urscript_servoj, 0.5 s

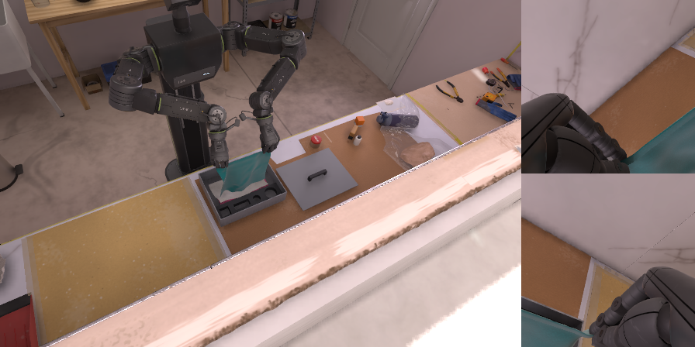R joints 113 25 -117 101 69 -72 103, 571 -86 280, 1 3 -100, 93 -36 -1, 0, tips 12 37 105, 19 41 105, 5 36 105, -11 38 102, -24 40 92. L joints 108 32 -112 101 67 -60 76, 584 88 279, -1 -4 -100, -100 4 1, 0, tips 14 -30 106, 19 -42 105, 2 -38 106, -11 -38 102, -24 -40 92. Torso joints 838. Base. Camera 1197 -384 1248, -45 34 -83, 52 85 7
servoj([1.9743, 0.4316, -2.0506, 1.7649, 1.2104, -1.2598, 1.7997]) # right
rq_move(255) # right
set_thumb([0.012, 0.037, 0.105]) # right
set_index([0.019, 0.041, 0.105]) # right
set_middle([0.005, 0.036, 0.105]) # right
set_ring([-0.011, 0.038, 0.102]) # right
set_little([-0.024, 0.040, 0.092]) # right
servoj([1.8919, 0.5652, -1.9591, 1.7573, 1.1703, -1.0464, 1.3335]) # left
rq_move(255) # left
set_thumb([0.014, -0.030, 0.106]) # left
set_index([0.019, -0.042, 0.105]) # left
set_middle([0.002, -0.038, 0.106]) # left
set_ring([-0.011, -0.038, 0.102]) # left
set_little([-0.024, -0.040, 0.092]) # left
set_torso([0.838])
set_base([0.000, 0.000, 0.0000])

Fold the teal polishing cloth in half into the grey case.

servoj([1.9931, 0.3424, -2.1163, 1.6075, 1.2908, -1.2314, 1.8165]) # right
set_thumb([0.014, 0.055, 0.098]) # right
set_index([0.016, 0.031, 0.101]) # right
set_middle([0.004, 0.033, 0.103]) # right
set_ring([-0.011, 0.039, 0.102]) # right
servoj([1.8673, 0.5078, -1.9489, 1.6152, 1.2102, -1.0251, 1.2656]) # left
set_thumb([0.015, -0.051, 0.098]) # left
set_index([0.016, -0.030, 0.101]) # left
set_middle([0.004, -0.034, 0.102]) # left
set_little([-0.023, -0.041, 0.092]) # left
set_torso([0.836])
set_base([0.000, 0.000, -0.0001])
